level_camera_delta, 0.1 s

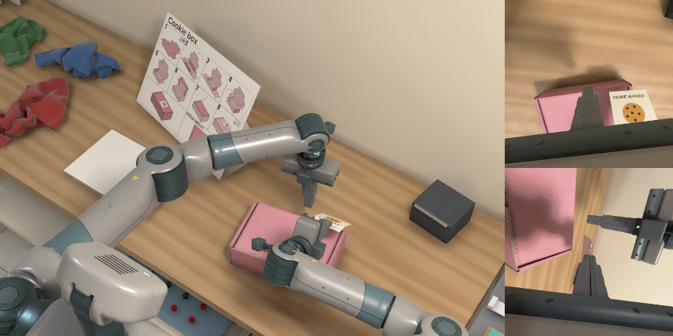R 142 1398 1065, 41 50 76, 24 -87 44, 0. L 113 1449 1180, 3 100 6, 91 0 -41, 0. Base. Camera 1581, -1 75 67, 100 2 0

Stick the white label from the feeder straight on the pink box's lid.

R435511508500493500501 L500500500500500500501 B500500500
